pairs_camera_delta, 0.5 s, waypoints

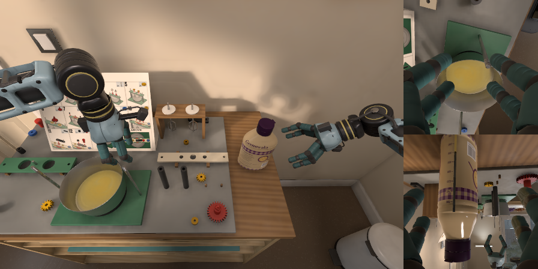R 290 40 618, -77 35 53, -9 77 -63, 100, tips 18 -58 131, 19 58 131, -19 58 131, -19 -59 131. L -206 41 489, 0 64 77, 23 75 -63, 40, tips 18 28 131, 19 -28 131, -19 -28 131, -19 28 131. Base. Head 0 50. Camera 1499, 0 -64 -77

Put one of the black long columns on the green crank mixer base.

R: position x=+0 y=+0 z=+0 rotation rx=-0.1 ry=+0.1 rz=+0.1 grip=+1 thumb thumb_x=+1 thumb_y=-1 thumb_z=+1 index index_x=+0 index_y=+1 index_z=+0 middle middle_x=+0 middle_y=+0 middle_z=+0 ring ring_x=+0 ring_y=+0 ring_z=+0 | L: position x=+45 y=+23 z=+23 rotation rx=+0.2 ry=-14.1 rz=-17.2 grip=+1 thumb thumb_x=+0 thumb_y=+0 thumb_z=+0 index index_x=+0 index_y=+0 index_z=-1 middle middle_x=+0 middle_y=+0 middle_z=-1 ring ring_x=+0 ring_y=+0 ring_z=+0 | base forward=+0 left=+0 turn_left=+0.0
